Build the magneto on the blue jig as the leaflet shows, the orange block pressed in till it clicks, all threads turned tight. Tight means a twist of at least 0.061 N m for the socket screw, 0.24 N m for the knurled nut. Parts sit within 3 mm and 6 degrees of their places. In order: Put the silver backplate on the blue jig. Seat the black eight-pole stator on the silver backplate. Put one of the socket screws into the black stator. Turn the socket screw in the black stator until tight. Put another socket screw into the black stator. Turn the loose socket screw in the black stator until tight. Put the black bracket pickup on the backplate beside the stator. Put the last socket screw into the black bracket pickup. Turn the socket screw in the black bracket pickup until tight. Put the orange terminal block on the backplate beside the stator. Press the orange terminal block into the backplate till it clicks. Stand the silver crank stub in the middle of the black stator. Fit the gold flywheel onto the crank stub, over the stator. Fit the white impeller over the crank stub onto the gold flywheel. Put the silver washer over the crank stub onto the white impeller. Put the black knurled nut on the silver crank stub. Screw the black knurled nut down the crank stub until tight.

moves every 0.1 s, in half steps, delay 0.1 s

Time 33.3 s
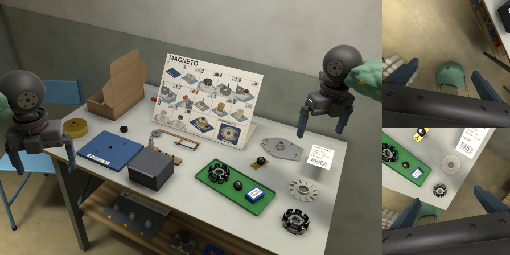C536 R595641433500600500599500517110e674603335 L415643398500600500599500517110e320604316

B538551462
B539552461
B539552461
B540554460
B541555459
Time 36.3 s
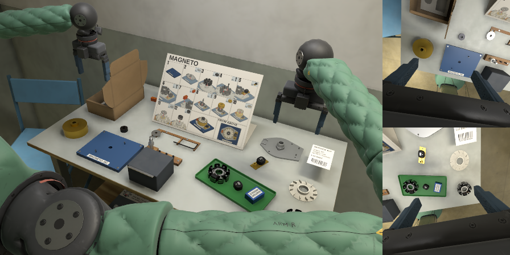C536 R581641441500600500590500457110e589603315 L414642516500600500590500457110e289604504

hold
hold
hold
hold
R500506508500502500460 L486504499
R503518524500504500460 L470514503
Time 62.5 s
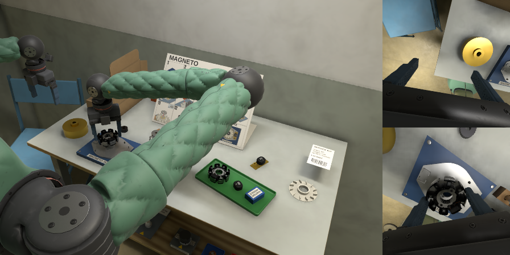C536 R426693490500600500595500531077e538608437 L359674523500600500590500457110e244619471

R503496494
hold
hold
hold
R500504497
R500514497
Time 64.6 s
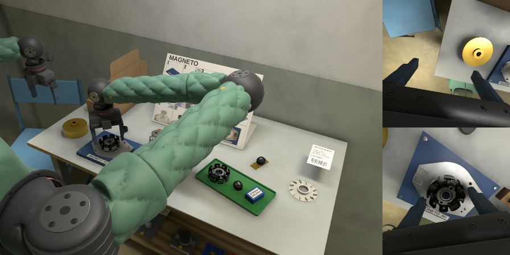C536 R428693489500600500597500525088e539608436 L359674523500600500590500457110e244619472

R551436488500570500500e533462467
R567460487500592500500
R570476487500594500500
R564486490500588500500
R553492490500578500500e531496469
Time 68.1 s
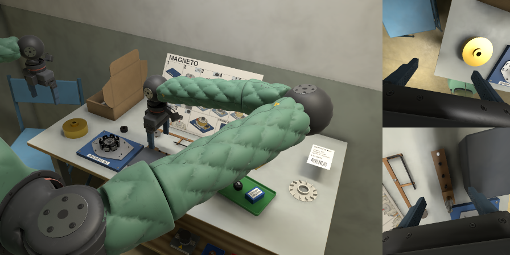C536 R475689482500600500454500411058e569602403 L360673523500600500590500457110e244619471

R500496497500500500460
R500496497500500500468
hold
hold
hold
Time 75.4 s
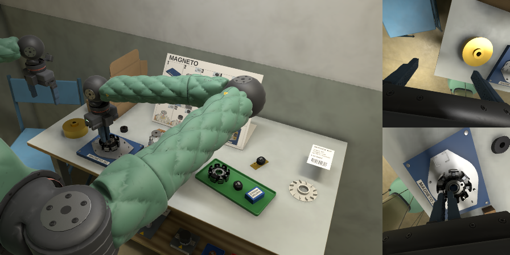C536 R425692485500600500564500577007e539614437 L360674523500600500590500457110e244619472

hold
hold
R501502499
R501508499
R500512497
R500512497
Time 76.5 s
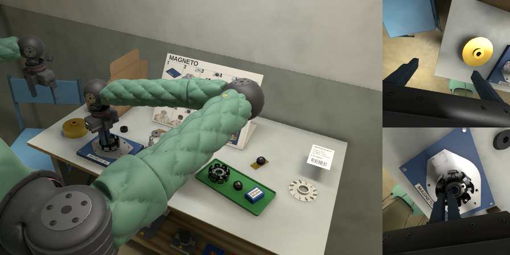C536 R424696485500600500585500553007e539616437 L359674523500600500590500457110e244619472

R500502497500610500500
R500502497500610500500e496512504
R500502497500612500500
R500502497500610500500
R500502497500610500500
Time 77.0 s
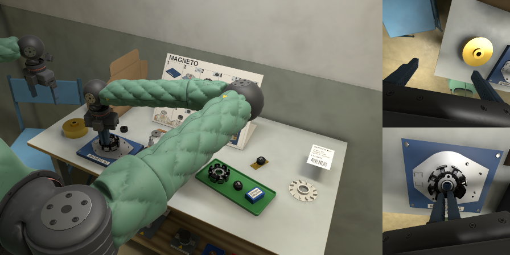C536 R424696485500600500590500456007e539618437 L359674523500600500590500457110e244619472

R500502497500608500500
R500502497500608500500e496510504
R500502497500610500500
R500502497500610500500
R501502499500610500500
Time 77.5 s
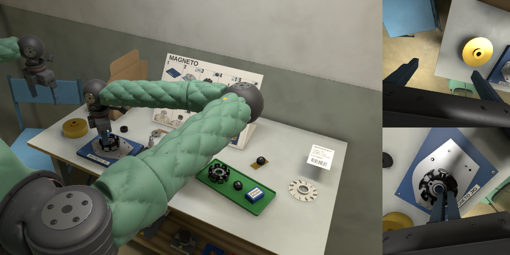C536 R424696485500600500511500401007e539620437 L359674523500600500590500457110e244619472

R501502499500610500500
R501502499500608500500
R503502497500610500500
R503502497500610500500e499512501
R502502496500608500500
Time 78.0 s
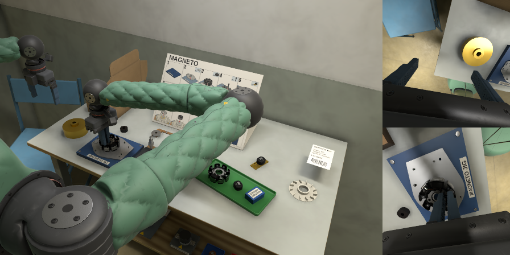C536 R424696485500600500423500437007e540624437 L359674523500600500590500457110e244619472

R502502496501612499500
R502502496500612500500
R502502496500612500500
R502502496500610500500
R502502496500602500500
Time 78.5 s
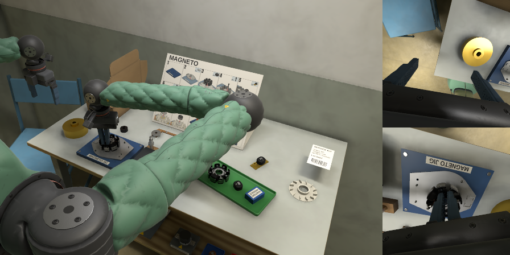C536 R424696485500600500403500523007e540627436 L360673523500600500590500457110e244620472

R502502496500570500500
R500502497499528501500
hold
hold
R500502497500500500510
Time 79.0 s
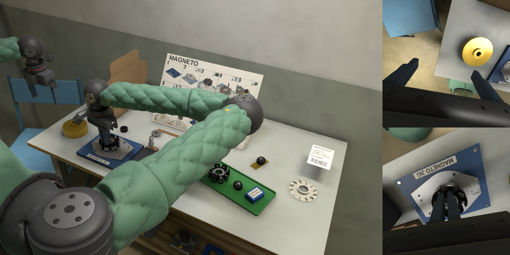C536 R424696485500600500420500560007e540629436 L360673523500600500590500457110e244620472

R500502497500500500506
hold
hold
R500498497500490500500
R500490497500470500500
R500486497500444500500
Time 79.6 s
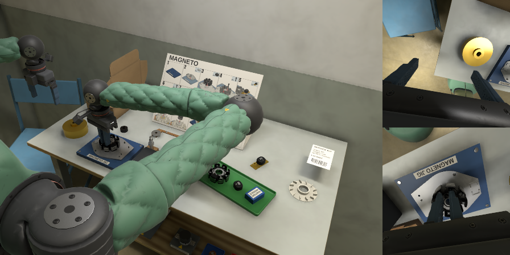C536 R424696485500600499416501555013e540628436 L359674523500600500590500457110e244620472

R500490497501416501500
R501494499501398501500
R503496497500390500500
R501498499500392500500e494488505
R500498497500392500500
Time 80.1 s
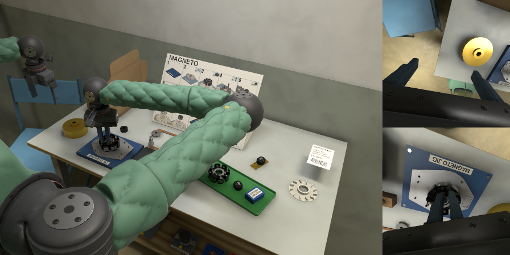C536 R424694485500600500407500464013e540625436 L360673523500600500590500457110e244620472

R500496497500392500500
R500496497500392500500
R501498499500392500500
R500498497500392500500
R500498497500392500500e496496504
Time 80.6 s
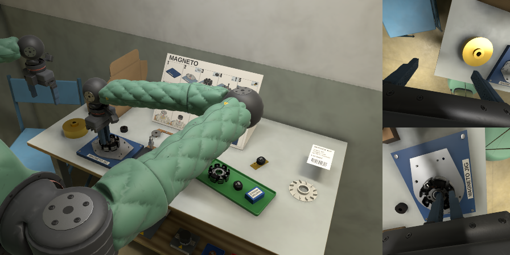C536 R424694485501600500480500402013e539623437 L359673523500600500590500457110e244620472

R500498497500392500500
R500498497499392501500
R500496497499390501500
R501496499501392501500e497496503
R503498497501396501500
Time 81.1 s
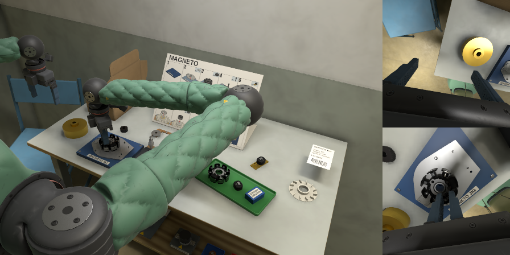C536 R424694485500600500565500424013e539620437 L359674523500600500590500457110e244620472

R502502496500426500500
R500504497500458500500
R499504499500482500500
hold
R500500497
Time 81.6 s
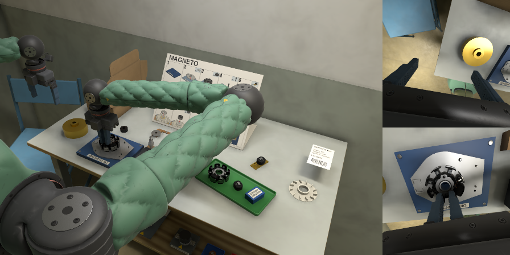C536 R424696485500600500593500463013e539621437 L359674523500600500590500457110e244620472

hold
hold
R503498497500500500487
hold
hold
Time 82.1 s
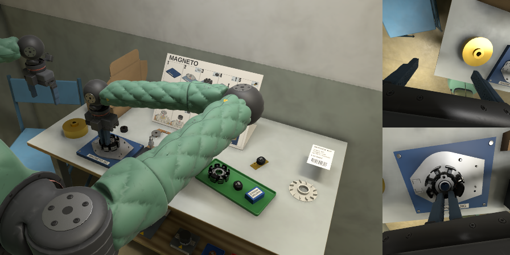C536 R424696485500600500593500463007e539621437 L359673523500600500590500457110e244620472

hold
R499498499500508500500
R500498497500546500500
R500498497501586499500
R500498497501604499500e496508504
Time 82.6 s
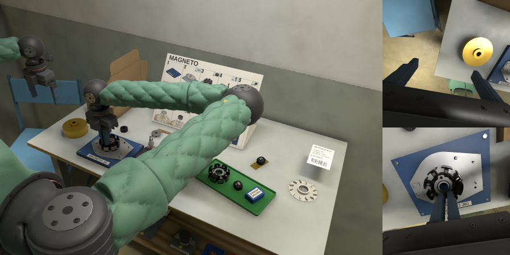C536 R424696485501600500569500428007e539621437 L359674523500600500590500457110e244620472

R502498496501606501500
R502498496501610501500
R502498496500608500500
R500498497500608500500
R500498497500608500500e497512503
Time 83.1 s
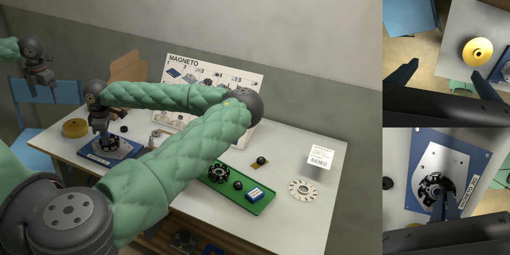C536 R424696485500600500487500401006e540624436 L359673523500600500590500457110e244620472

R500498497500610500500
R500498497500610500500
R500498497500608500500
R500498497500608500500
R500498497500610500500e499512501
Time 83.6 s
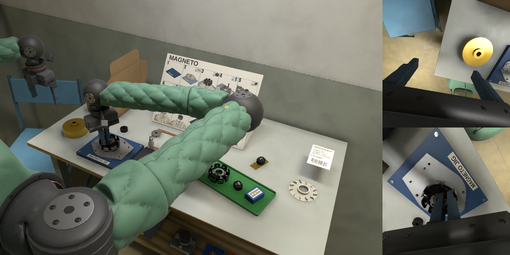C536 R424696485500600500409500459006e540627436 L359673523500600500590500457110e244620472

R500498497500612500500
R500498497500610500500
R500498497500608500500
R500498497500598500500
R500498497500556500500
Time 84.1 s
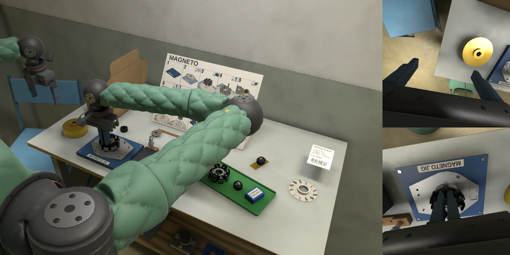C536 R424696485500600500418500558006e540630436 L359674523500600500590500457110e244620472

hold
hold
R500498497500500500510
R500498497500500500506
hold
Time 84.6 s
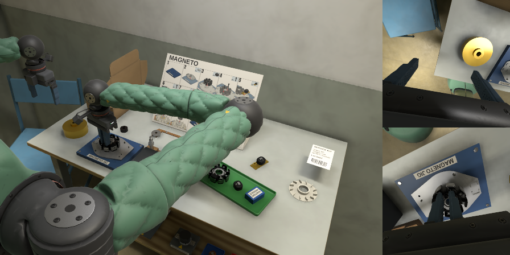C536 R424696485500600500420500560012e540630436 L359673523500600500590500457110e244620472

R501494499500484500500
R501490499500462500500
R501488499500434500500
R500492497500408500500e493484507
R500496497501396501500
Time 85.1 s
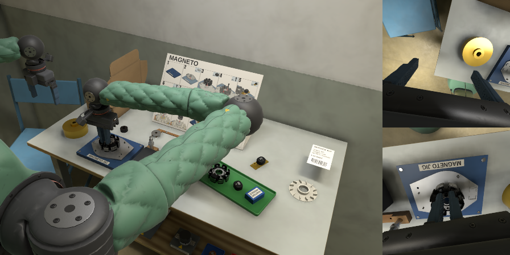C536 R424695485500600499402501518012e540628436 L359674523500600500590500457110e244620472

R500496497501390501500
R501498499500390500500
R501498499500392500500
R500498497500394500500
R500496497500392500500
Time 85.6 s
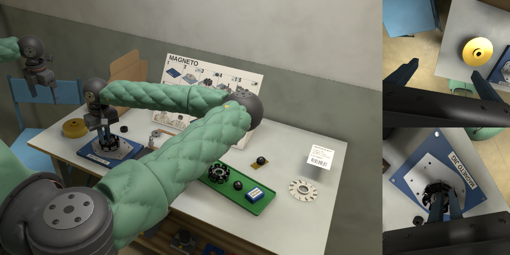C536 R424695485500600500440500420012e540625436 L359674523500600500590500457110e244620472

R500496497500392500500e494488505
R500496497500394500500
R500496497500392500500
R500498497500390500500
R501498499500392500500
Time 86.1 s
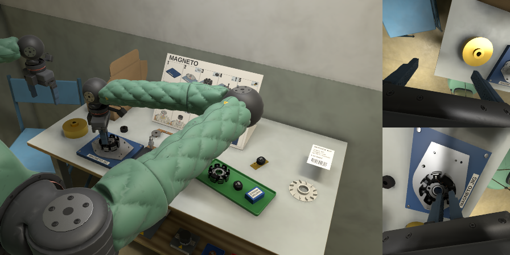C536 R424694485501600500536500407012e539622437 L359673523500600500590500457110e244620472

R501498499499392501500
R500498497499392501500e496496504
R502500496500402500500
R502502496500434500500
R500504497500464500500
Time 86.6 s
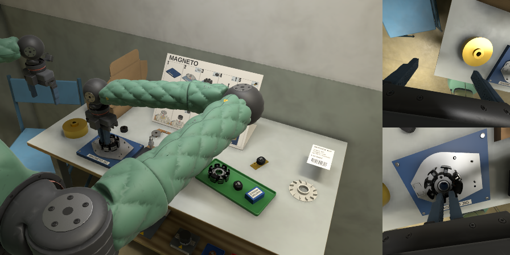C536 R424695485500600500592500460012e539621437 L359674523500600500590500457110e244620472

R500502500
R500500500
R500500497
hold
hold
R502498496501500501488
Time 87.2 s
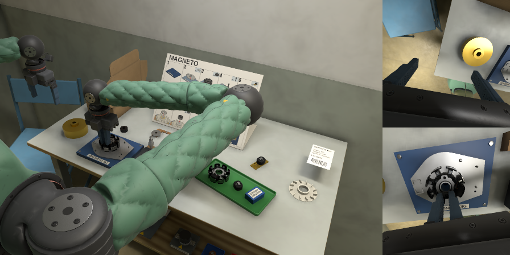C536 R424696485500600500593500463012e539621437 L359673523500600500590500457110e244620472

hold
R500498497500500500500
hold
R500500497500516500500
R500500497500558500500
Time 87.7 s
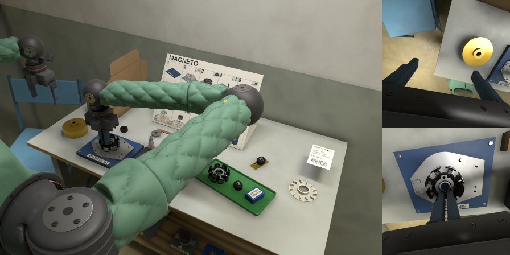C536 R424696485500600500593500462006e539621437 L360673523500600500590500457110e244620472

R500500497500594500500
R502500496500608500500e499514501
R502500496501608501500
R500500497500608500500
R500500497500610500500
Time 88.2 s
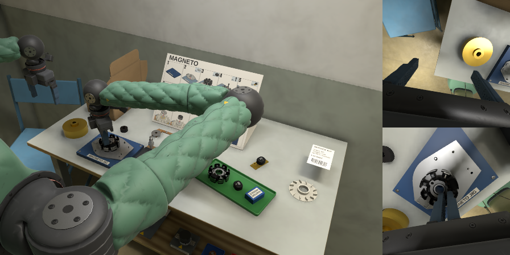C536 R424696485500600500531500405006e540624436 L359674523500600500590500457110e244619472

R500500497500612500500e497512503
R500500497500610500500
R500500497500610500500
R500500497500610500500
R500500497500612500500
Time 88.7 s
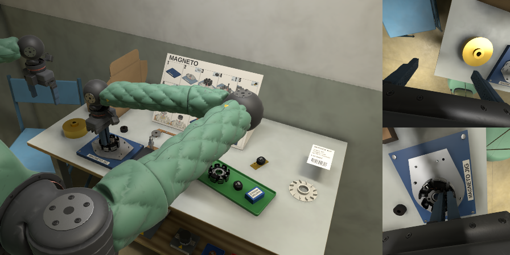C536 R424696485500600499427500431006e540626436 L359673523500600500590500457110e244620472

R500500497501608499500
R500500497501610499500
R500500497500608500500e500516500
R501500499501610501500
R501500499500608500500
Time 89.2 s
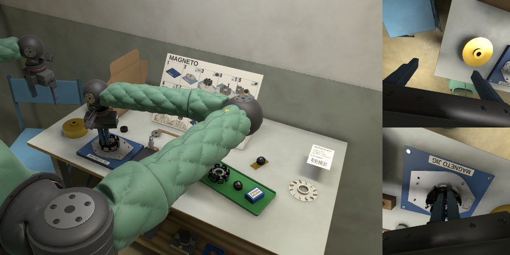C536 R424696485500600500403500524006e540630436 L359673523500600500590500457110e244620472

R501500499500586500500
R501500499500544500500
hold
hold
R501500499500500500510
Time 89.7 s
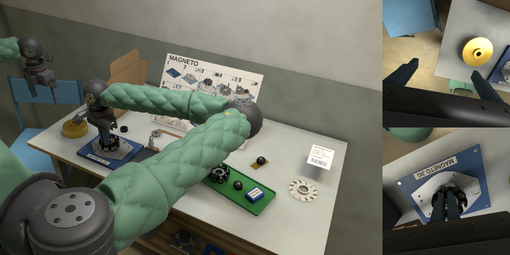C536 R424696485500600499420500560006e540632436 L359673523500600500590500457110e244620472

R501500499500500500507
hold
hold
R502500496500496500500
R500494497500478500500
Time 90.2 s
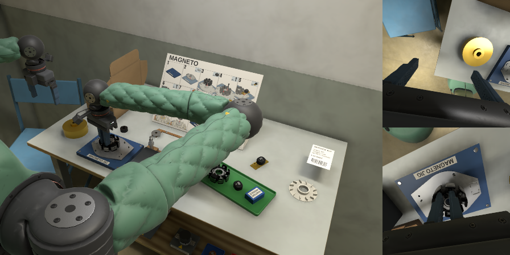C536 R424696485500600499420500559013e540632436 L359674523500600500590500457110e244620472

R501488499501454501500
R501490499501426501500
R501494499500402500500e493484507
R500496497500394500500
R500496497500392500500
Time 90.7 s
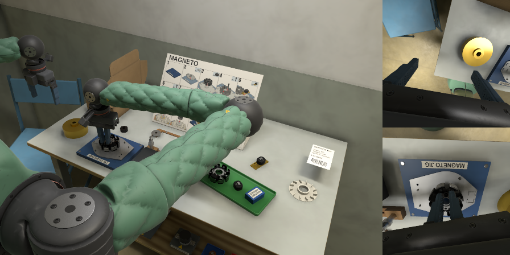C536 R424695485500600499400500491013e540628436 L360673523500600500590500457110e244620472

R500498497501392501500
R501496499501392501500
R503496497500390500500
R500498497500390500500e494492505
R500498497500394500500
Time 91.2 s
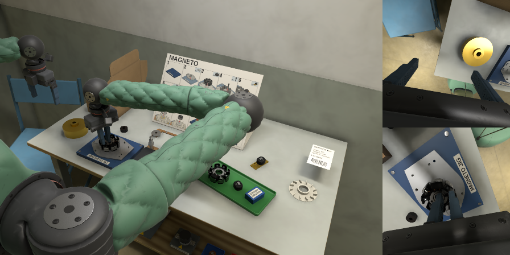C536 R424695485500600500453500412013e540625436 L360673523500600500590500457110e244620472

R501496499500390500500
R501496499500392500500
R500498497501394501500e497494503
R500498497501392501500
R500496497500390500500
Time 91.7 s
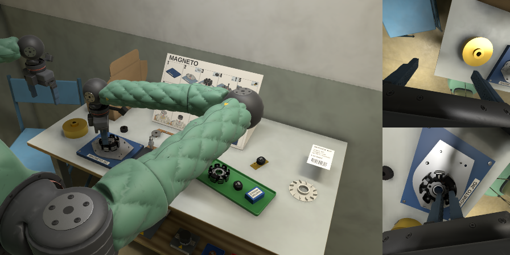C536 R424695485500600500541500409013e540622436 L359674523500600500590500457110e244620472

R500498497500392500500
R500500497500412500500
R503504497500444500500
R501504499500472500500
R500504497
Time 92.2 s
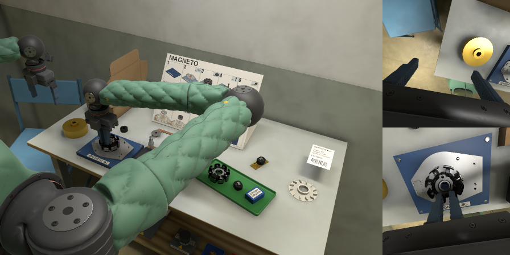C536 R424696485500600500592500462013e540622436 L359673523500600500590500457110e244620472

hold
R500500497
hold
hold
R500500497500500500487
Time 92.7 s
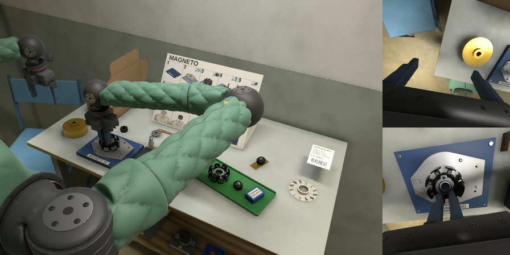C536 R424696485500600500593500463013e539622437 L359673523500600500590500457110e244620472

hold
hold
hold
R500500497500512500500
R500500497500550500500
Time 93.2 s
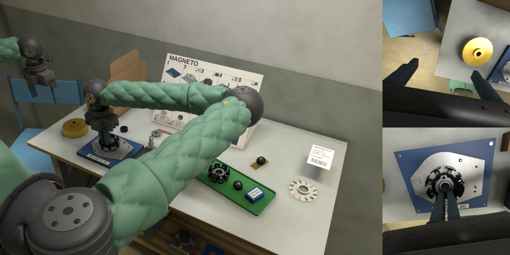C536 R424696485500600500593500463007e539622437 L359674523500600500590500457110e244620472

R500500497500590500500e497512503
R502500496501608501500
R502500496500610500500
R502500496500612500500
R500500497500612500500e497510503
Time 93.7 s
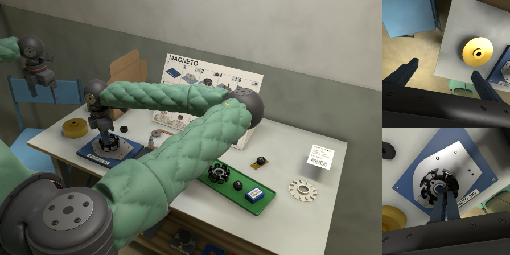C536 R424696485500600500525500403006e540625436 L359674523500600500590500457110e244620472

R500500497500612500500
R500500497500612500500
R500500497500610500500
R500500497500612500500
R500500497500610500500
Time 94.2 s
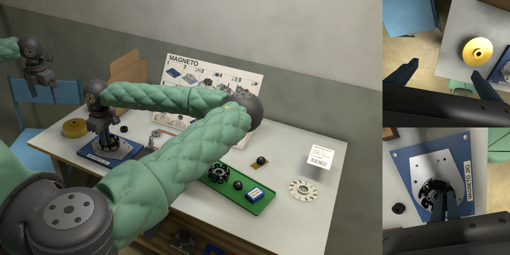C536 R424696485500600500439500421006e540627436 L359673523500600500590500457110e244620472

R500500497500610500500
R500500497500610500500
R501500499500610500500e494516503
R501500499500610500500
R501500499500612500500
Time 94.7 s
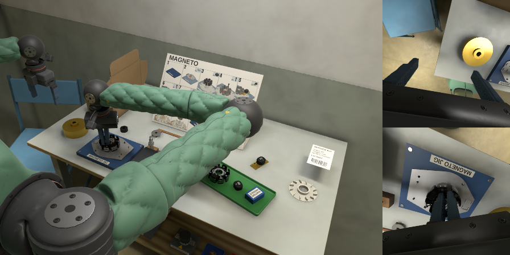C536 R424696485500600499402500519006e540631436 L359673523500600500590500457110e244620472

R501500499500596500500
R501500499500552500500
hold
hold
R501500499501500499510
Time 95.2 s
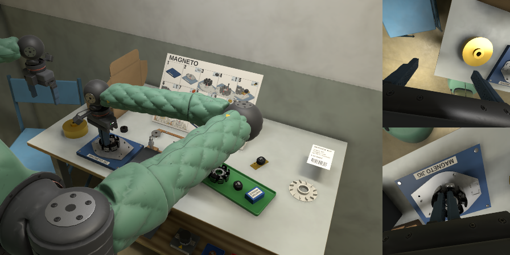C536 R424696485500600499420500559006e540633435 L359673523500600500590500457110e244620472

R501500499501500499507
hold
hold
hold
R500492497500482500500
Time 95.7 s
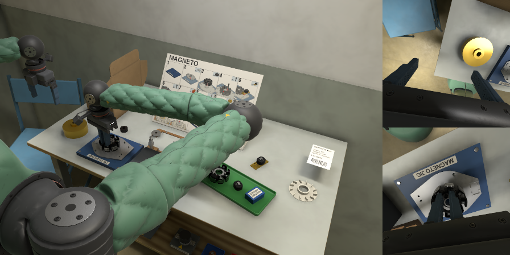C536 R424696485500600500420500559013e540633435 L360674523500600500590500457110e244620472

R500486497500460500500
R500486497500432500500
R501492499500408500500e493484507
R501496499500396500500
R500498497500390500500
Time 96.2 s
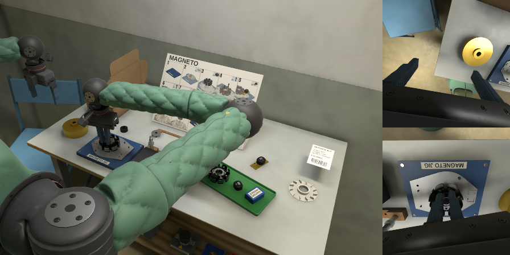C536 R424695485500600500400500496013e540629436 L359673523500600500590500457110e244620472

R500498497500390500500
R500496497500392500500
R501496499500390500500
R500496497500390500500
R500498497500394500500e494488505
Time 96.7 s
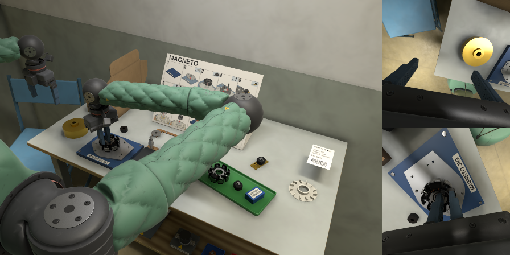C536 R424695485501600500450500413013e540627436 L359673523500600500590500457110e244620472

R500498497499392501500
R501498499499390501500
R501496499500390500500
R500496497501390501500
R500496497501392501500
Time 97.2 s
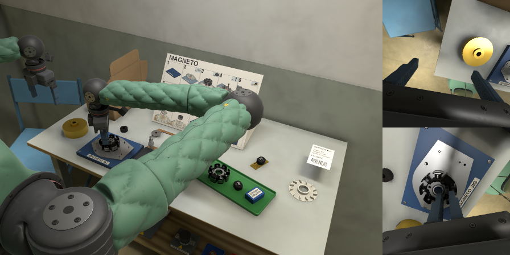C536 R424695485500600500546500411013e540624436 L359673523500600500590500457110e244620472

R501498499500390500500e496494504
R501500499500408500500
R502504496500438500500
R502506496500468500500
R500502497
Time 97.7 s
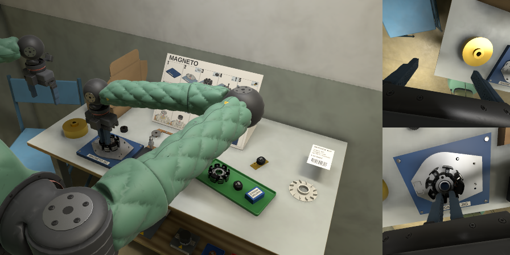C536 R424696485500600500592500460013e540623436 L359674523500600500590500457110e244620472

R499500499
R500500497
hold
hold
R501498499
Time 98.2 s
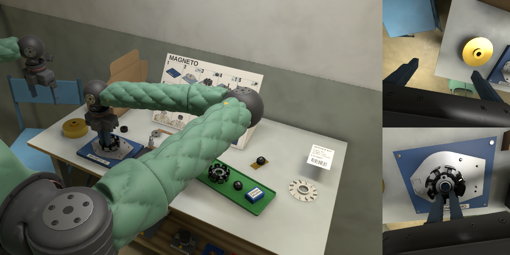C536 R424696485500600500593500463013e540623436 L359673523500600500590500457110e244620472

hold
hold
R500496497500500500487
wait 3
R500498497500520500500
R500498497500562500500
